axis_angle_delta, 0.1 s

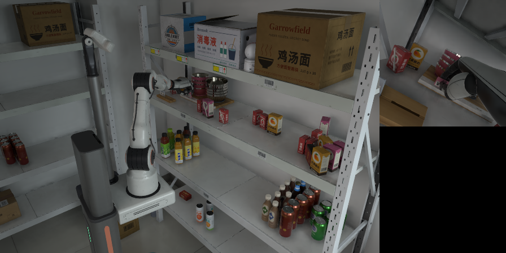R 639 546 34, 47 18 -87, 86 12 49, 0, tips 26 79 167, 31 95 180, 6 95 178, -14 57 94, -31 55 84. Camera -386 -1224 768, 46 78 -43, 85 -52 -3

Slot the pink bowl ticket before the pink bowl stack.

position: 0.0 0.0 -0.2; rotation: -0.81 0.58 -0.06 0.2; gripper: 0.0; thumb: 0.0 -0.1 0.0; index: 0.0 0.0 -0.1; middle: 0.0 0.0 -0.1; ring: 0.0 0.1 0.0; little: 0.1 0.0 -0.1
